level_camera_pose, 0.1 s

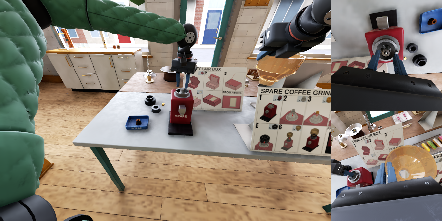R 334 79 417, 15 60 79, 98 0 -19, 7. L 85 238 539, 0 100 0, -91 0 41, 37. Camera 479, 0 60 80, 100 0 0
R584520354515560579598500481007 L521559385500600500409500541037

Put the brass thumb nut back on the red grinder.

R584520354515560579598500481000 L518555390500600500404500529050
